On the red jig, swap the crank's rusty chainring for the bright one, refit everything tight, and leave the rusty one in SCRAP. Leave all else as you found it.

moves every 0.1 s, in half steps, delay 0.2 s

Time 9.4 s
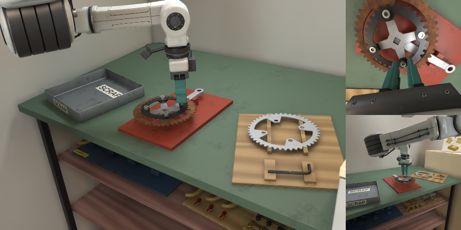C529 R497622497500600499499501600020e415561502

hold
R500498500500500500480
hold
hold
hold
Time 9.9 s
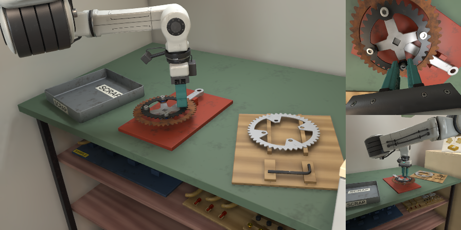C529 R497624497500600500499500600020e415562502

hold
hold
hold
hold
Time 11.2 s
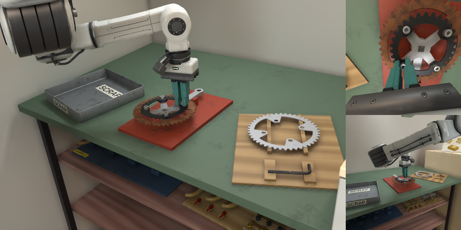C529 R498624497500600500405500530011e415573498

R500500500500474500500
hold
hold
R508498498
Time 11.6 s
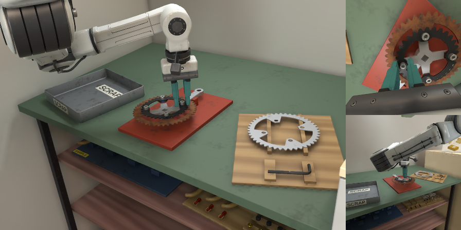C529 R497624497500600500401500490021e416578496

R513498496e512494507
R513500486e510482512
R507500475e502474514
R493500477e489482505
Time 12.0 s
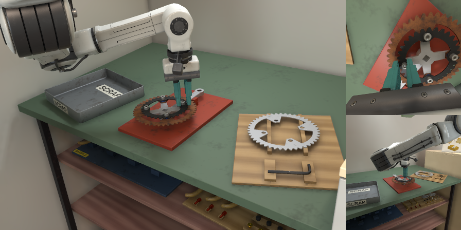C529 R499624497499600501400500490018e417577496

R481500491
R478500523
R487500548
R501500546
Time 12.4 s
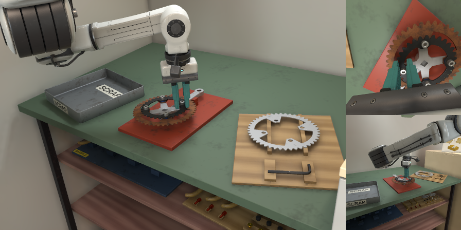C529 R497624494501600500400501491019e415574498

R518500518
R520498477
R511498451
R495498456e494504495
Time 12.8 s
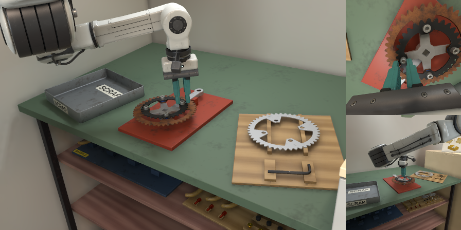C529 R498624501500600500400500490018e415573498

R480500481
R478500523
R487500550498500501500
R501500546
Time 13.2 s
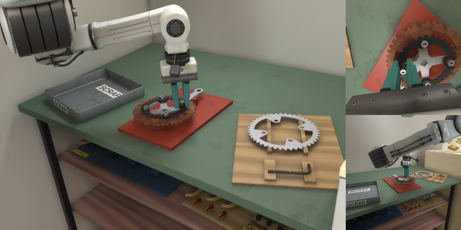C529 R497624494501600501400501491019e415573497

R518500518
R520500477
R512500449
R497500453e495506497
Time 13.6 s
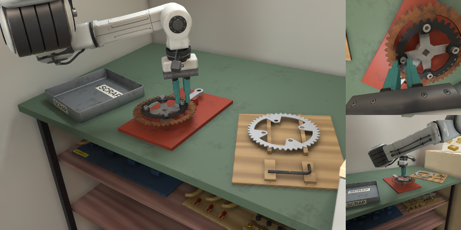C529 R498624501500600500400500490018e415573498

R480498481
R478498523
R487500550
R503502545
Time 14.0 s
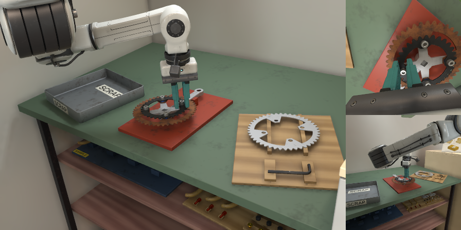C529 R497624494501600500400501491019e415573498

R518500518
R520498477
R511498451
R495500456e494504495
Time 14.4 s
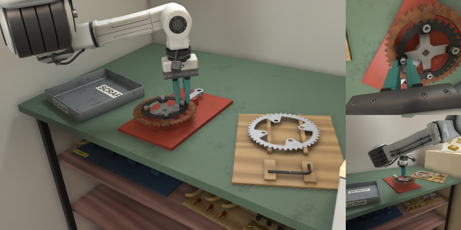C529 R498624500500600500400500490018e415573498

R482500480
R478500523
R487500550
R503500545
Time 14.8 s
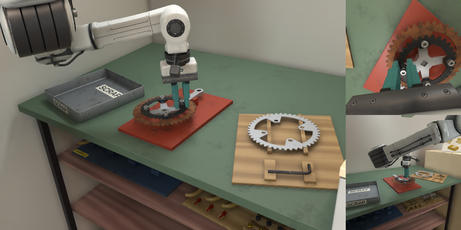C529 R497624494500600500400500491018e415573498

R519500515
R522498475
R510498449
R496500457
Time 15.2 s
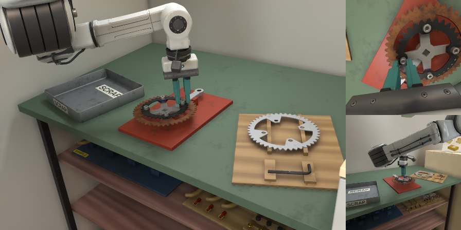C529 R498624501500600500400500491018e415572498

R480500483e477498494
R478500511
R488498524
R498500521
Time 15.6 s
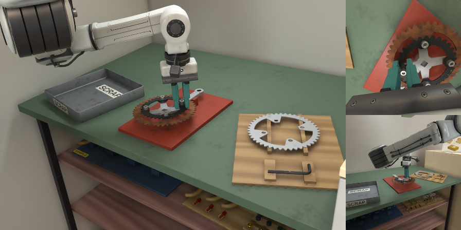C529 R497624494501600500400501491019e415574497

R505500509
R507500502
hold
hold
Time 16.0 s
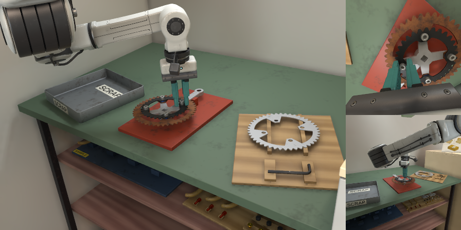C529 R497624497500600500400500491017e414573498

hold
hold
hold
R501498498
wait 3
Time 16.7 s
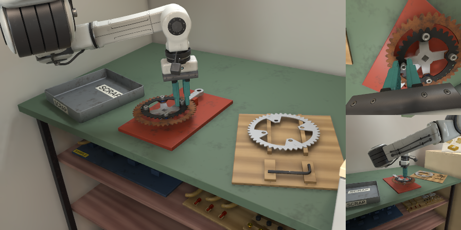C529 R497624497500600500400500490017e415573498

R500496500
R501494502500500500483
hold
hold
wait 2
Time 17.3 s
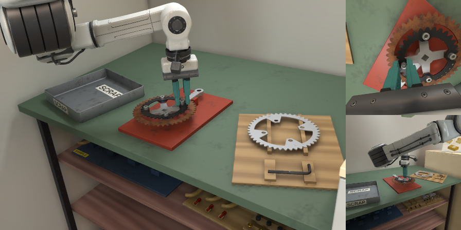C529 R498623497500600500400500491017e415572498

hold
R498500501500492500500
R500500500500454500500
R499498498500422500500e501512496
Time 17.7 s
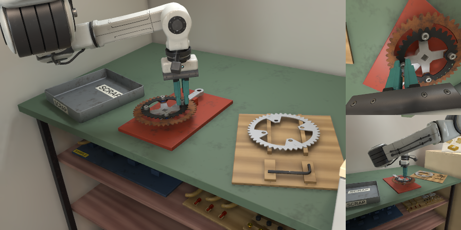C529 R498623497500600500400500491011e415572498

R499496498500438500500e499492504
R500494500
R500494500500496500500e499488504
R500494500e501488504
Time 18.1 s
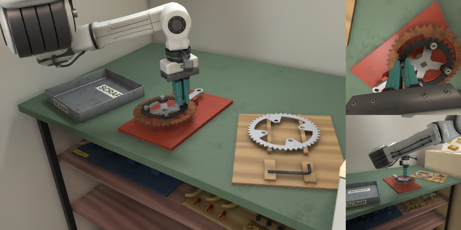C529 R498623497500600500410500456011e415574498

R499494498
hold
R500498500
hold
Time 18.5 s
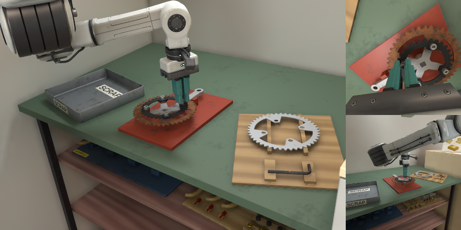C529 R498622497500600500412500452011e415571499

hold
R500488500500508500500
R499478502500516500500
R494478514500524500500
R488486531500532500500
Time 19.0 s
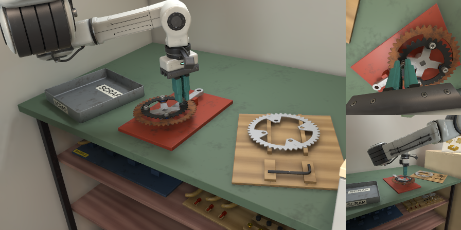C529 R498620497500600500411500455011e415571499

R484492544500536500500
R481498549500536500500
R482500551500536500500
R482500551500536500500e487476504
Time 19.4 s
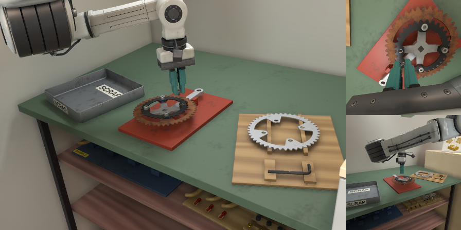C529 R496618503500600500404500474011e413567500

R482498551502536499500
R480500552502536499500
R482500551500536500500
R481500549500536500500
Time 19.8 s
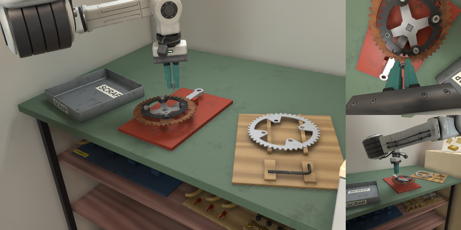C529 R491618515500600500400500503011e410562500

R482504547500536500500
R485512540502536499500
R493528525502538499500
R496542509500536500500e501510498
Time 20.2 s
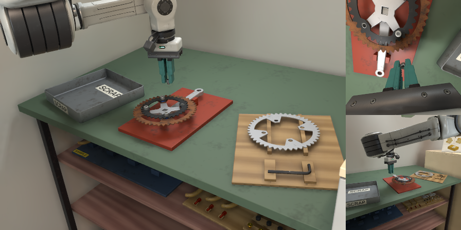C529 R487619526500600500404500529011e409560500

R501548502500534500500e503514497
R500546500500532500500e503514497
R499538498500526500500
R499528498500518500500
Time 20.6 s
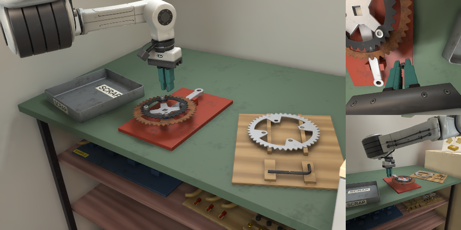C529 R487627528500600500415500553011e409562500

R500514500500510500500
hold
hold
hold
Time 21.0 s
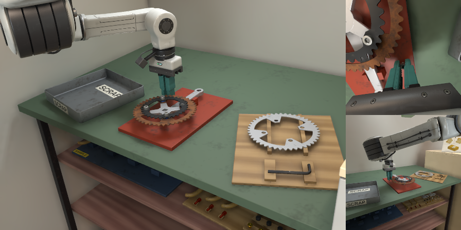C529 R487632528500600500422500563011e410564499

R498506499
R498514499500500500510
R498512501500500500509
R500504500
hold
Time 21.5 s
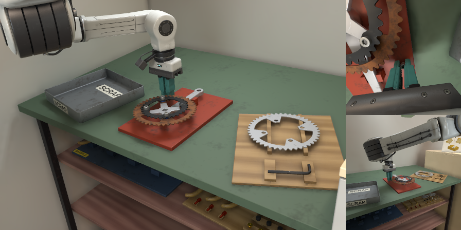C529 R486634528500600500422500563011e410565499

hold
hold
hold
hold
